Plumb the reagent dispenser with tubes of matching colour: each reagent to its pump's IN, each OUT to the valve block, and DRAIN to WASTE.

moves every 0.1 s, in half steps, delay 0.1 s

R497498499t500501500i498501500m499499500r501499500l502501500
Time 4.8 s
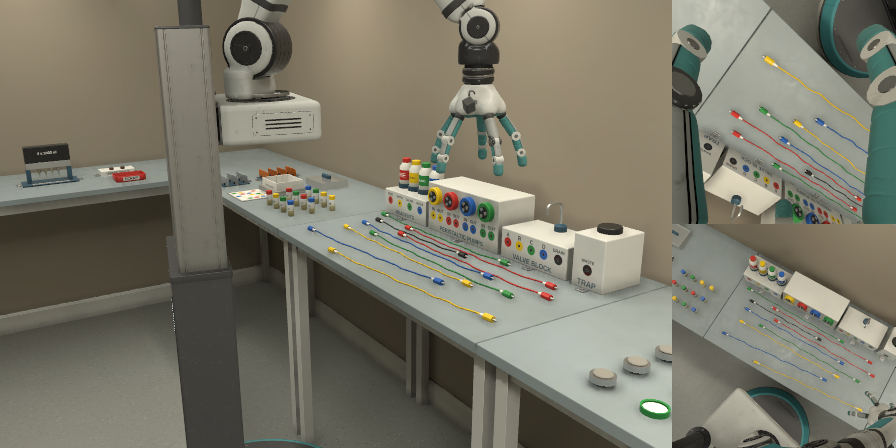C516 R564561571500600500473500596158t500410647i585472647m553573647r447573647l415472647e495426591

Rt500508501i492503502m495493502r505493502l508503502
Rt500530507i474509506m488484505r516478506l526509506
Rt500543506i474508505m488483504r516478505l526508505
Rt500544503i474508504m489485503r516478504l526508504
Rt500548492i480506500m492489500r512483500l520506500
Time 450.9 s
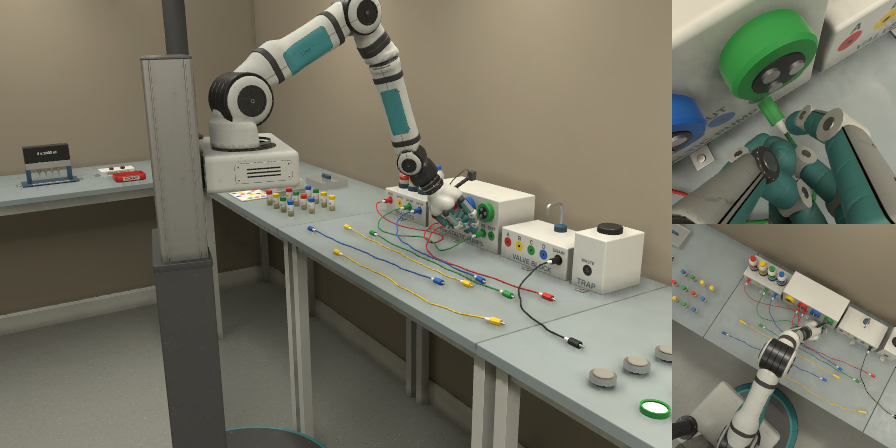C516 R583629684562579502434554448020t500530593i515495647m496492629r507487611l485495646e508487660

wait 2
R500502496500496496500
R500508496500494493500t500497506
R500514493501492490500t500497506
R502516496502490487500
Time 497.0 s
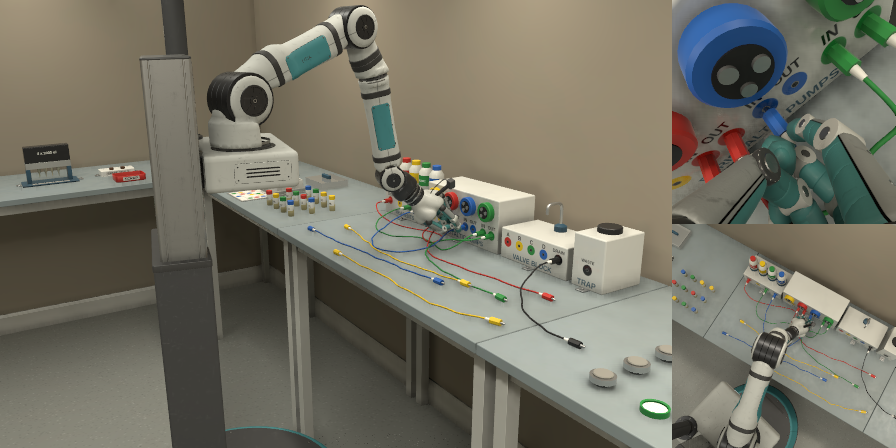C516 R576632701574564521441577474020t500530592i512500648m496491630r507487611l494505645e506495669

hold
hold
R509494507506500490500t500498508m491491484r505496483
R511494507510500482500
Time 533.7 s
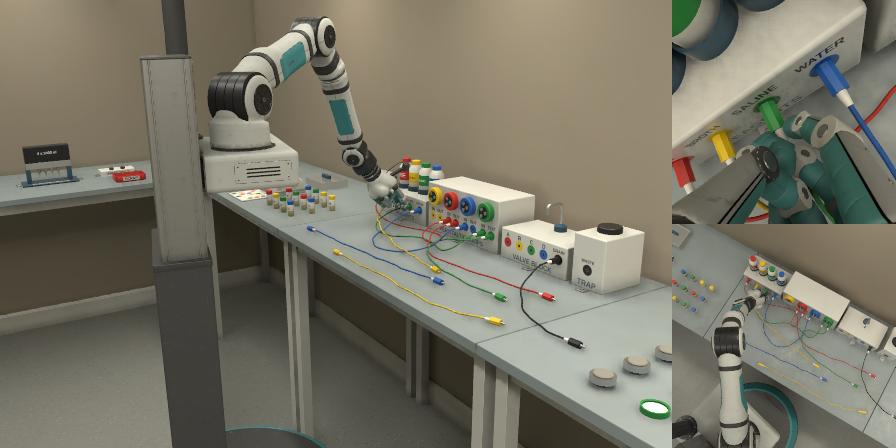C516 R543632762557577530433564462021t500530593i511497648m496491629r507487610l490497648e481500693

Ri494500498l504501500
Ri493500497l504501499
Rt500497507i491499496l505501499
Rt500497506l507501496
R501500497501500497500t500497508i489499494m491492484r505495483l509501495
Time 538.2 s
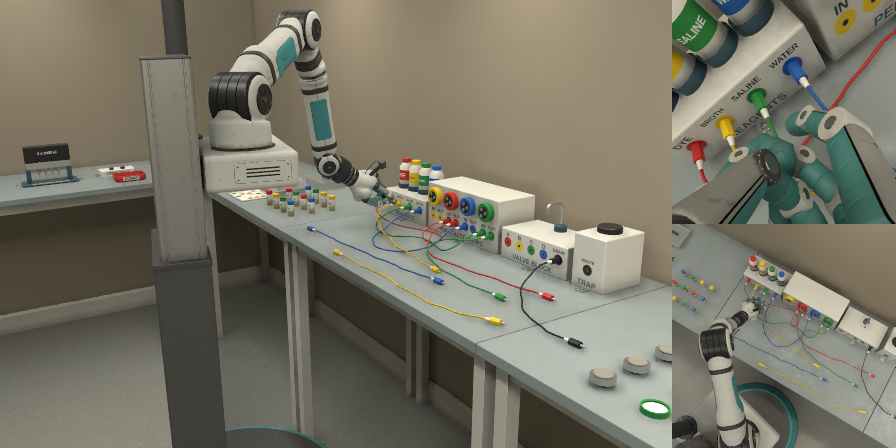C516 R534624747576559526444581480022t500531591i515495647m496490627r507487609l485495647e472493693

R521504371495548512500
R521506371496550509500
R524504372496552509500m491493484
R524504372498556508500
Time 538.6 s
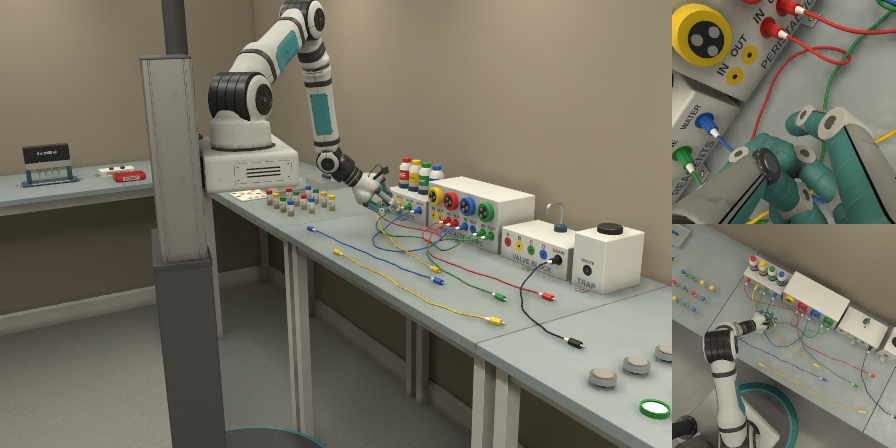C516 R538625719576565498435576500022t500531592i515495647m496490626r508487609l485495647e476488689

R526504371499558510500
R524504372501558509500
R526502375502560508500
R525504378503560505500
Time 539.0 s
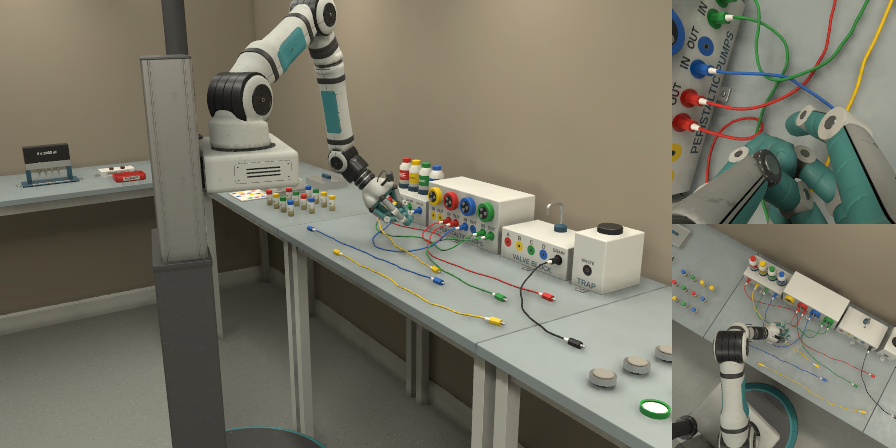C516 R543626692564570469436571528022t500531591i515495647m496490626r507487609l485495647e484486683

R524504383503560505500
R523506391505560504500
R523506398507558503500m491493484
R522514412507552503500
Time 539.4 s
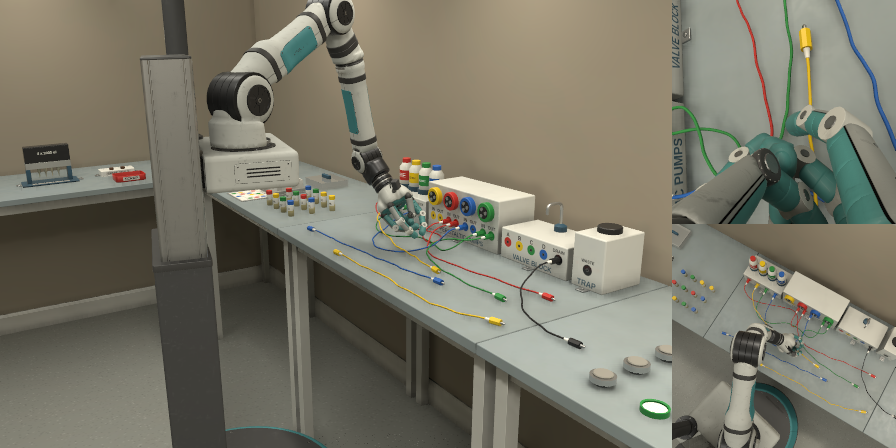C516 R548628666541574447455567559022t500531592i515495647m496490626r508487609l485495647e495486675

R519524430507546503500m491493484
R515530451504536502500
R512528470503526501500
R508520482503516501500
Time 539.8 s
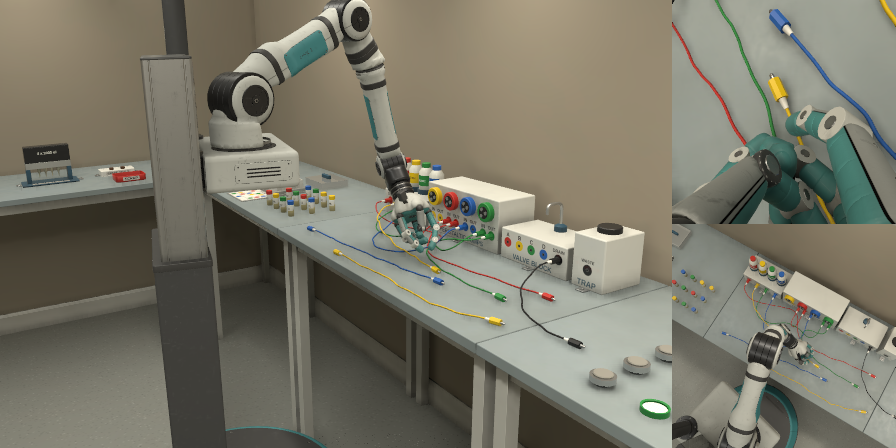C516 R550634657527576441468565569022t500531590i515495647m496490626r507487609l485495647e504492670

hold
R500500496
R499498498
hold
hold
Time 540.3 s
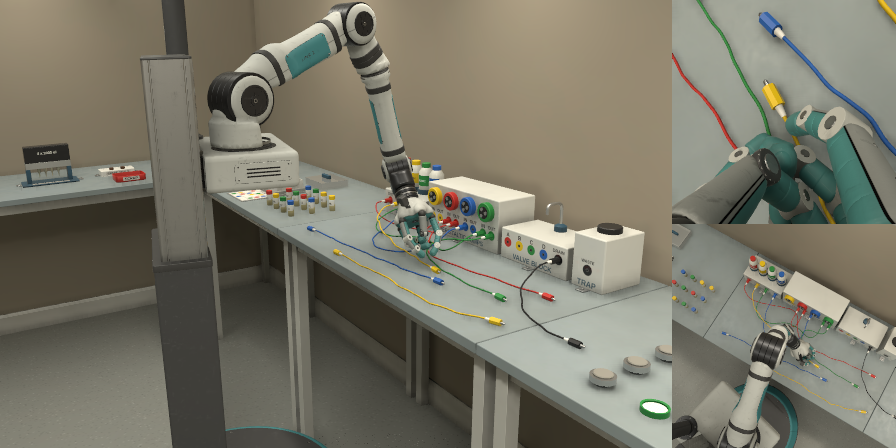C516 R551635656525577441470564571022t500531591i515495647m496490626r508487609l485495647e505493669

R499508491m495498495r503498495
R501518486
R501524483t500497507
R502526485t500497505m495498495r503498494
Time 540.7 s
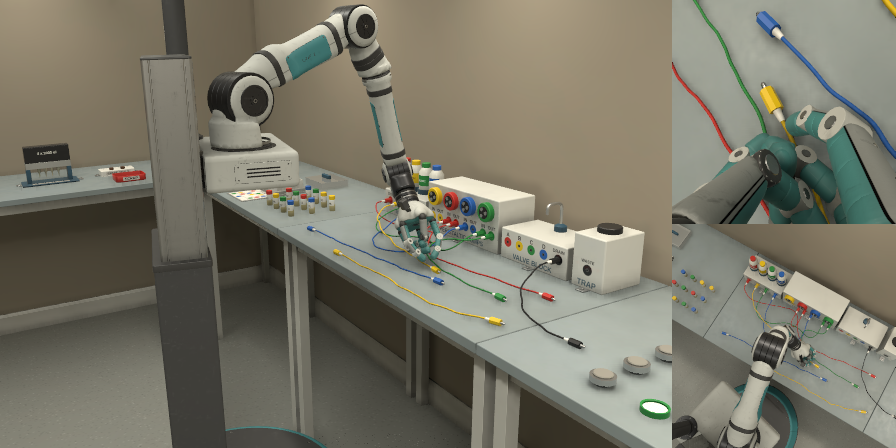C516 R551639654525577441470564571021t500531591i515495647m497491628r507488610l485495647e507495669

R503522486t500497506
R505514488
R506504487t500497508
R507496484
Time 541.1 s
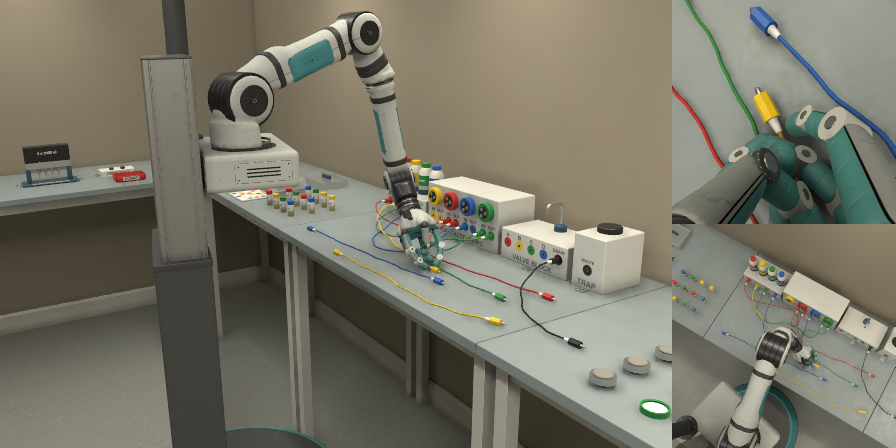C516 R552642652525577441470564571020t500530591i515495647m497491628r507487610l485495647e509498668

R505496488t500498509
hold
R499498498
hold
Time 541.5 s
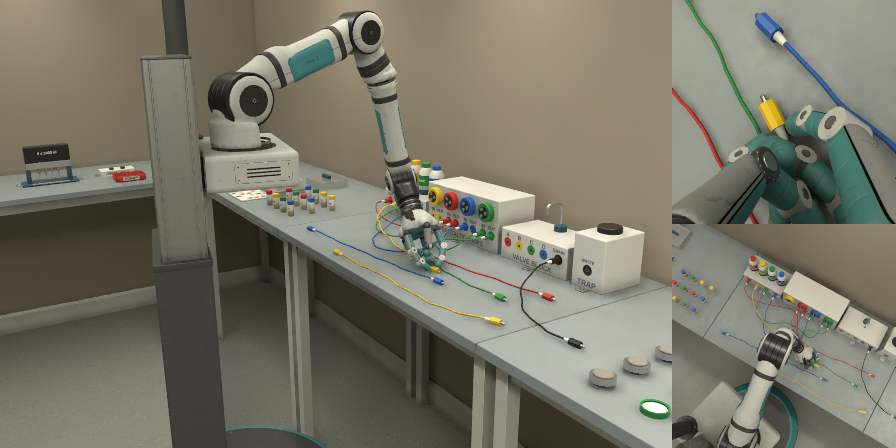C516 R553642650525577441470564571020t500531592i515495647m497491628r507488610l485495647e509498667

Rt500497506i497501500r503498494l503501500
Rt500497505m495497495
hold
Rt500497507i497501500l503501500
Ri497501500l503501500
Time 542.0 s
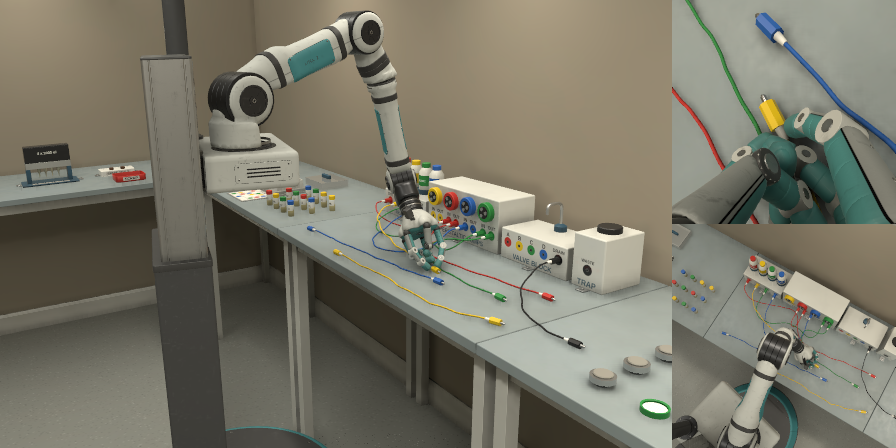C516 R553642650525577441470564571020t500530591i512496647m496491629r507487610l487496647e509498667

Rt500498508i497501500
Ri497501500l503501500
Rt500498509i497501500l503501500
hold
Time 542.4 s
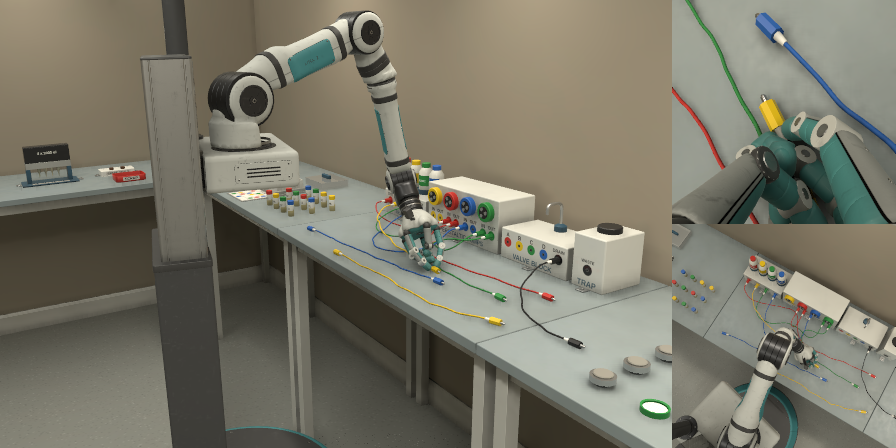C516 R553642650525577441470564571020t500531593i510497647m496491629r507487611l490497648e509498667

Ri497501499l504501499
Rt500497506i495501498r503498494l505502498
Rt500497505l506502497
Ri494502497
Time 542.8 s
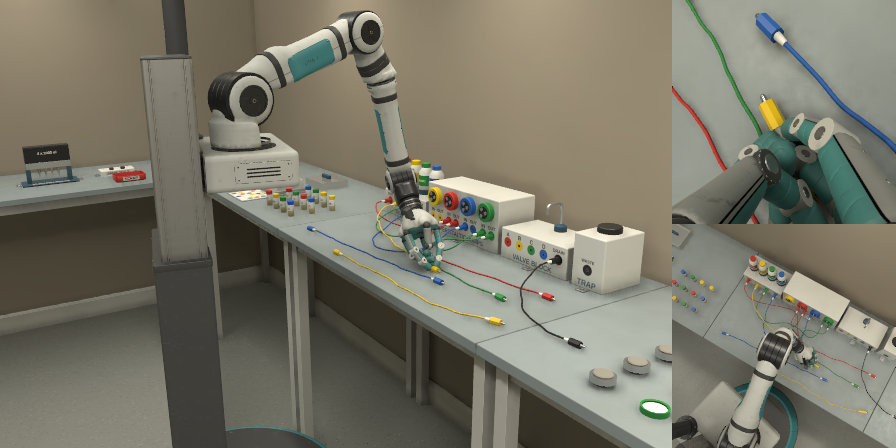C516 R553642650525577441470564571020t500531592i509497648m496491629r507487611l491497648e509498667

hold
R501498497t500497507i494501497
hold
R499496498
R499492498
R499490498
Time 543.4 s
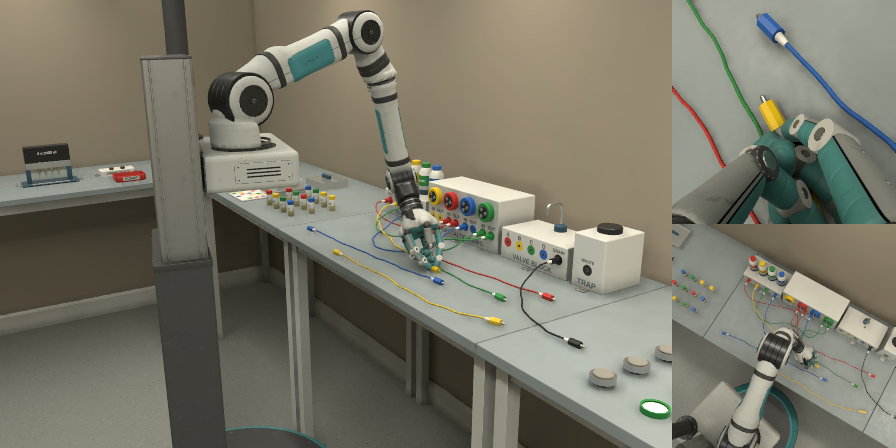C516 R553641650525577441470564571020t500530591i509498648m496491629r507487611l491498648e509497667

R499488498
R498488497
R499490498
R499494498
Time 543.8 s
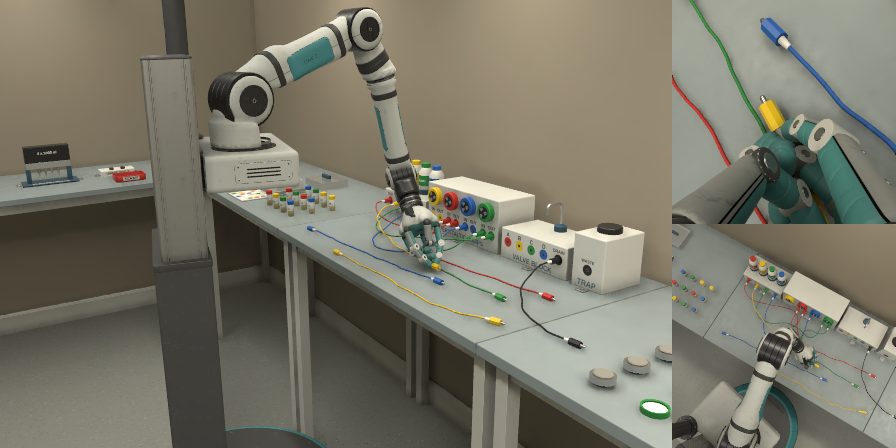C516 R553639650525577441470564571020t500530591i509498648m496491629r507487611l491498648e509496666

hold
hold
R487498494
R472498489500498500500
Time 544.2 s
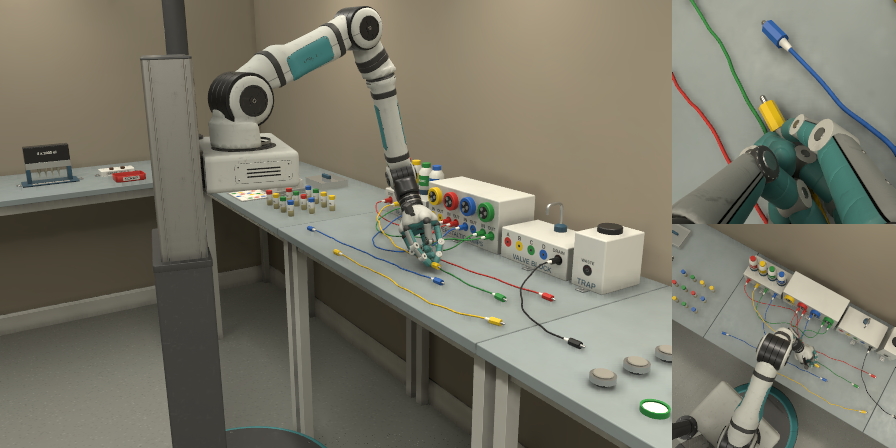C516 R552639650525577441470564571020t500530592i509498648m496491629r507487611l491498648e508495667

R463498485
R460498484
R460498484
R463500485
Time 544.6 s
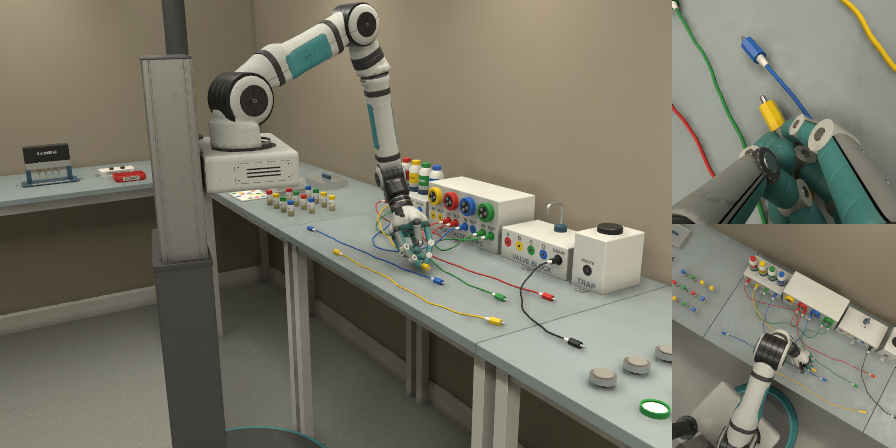C516 R544639647526577441470564570020t500530591i509498648m496491629r507487611l491498648e506493667

R475506489
R487512494
hold
hold
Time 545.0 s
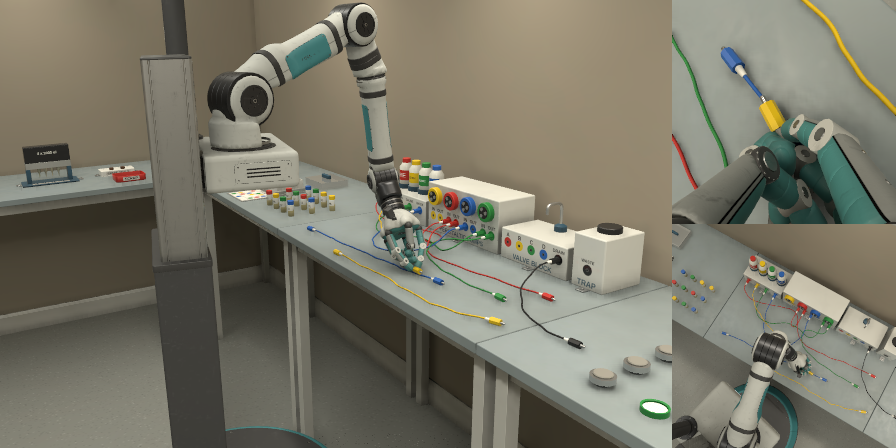C516 R541641646525577441469564570020t500530592i509498648m496491629r507487611l491498648e506494668

hold
Rt500498508i503499500l497499500
hold
hold
Rt500497506i502499501
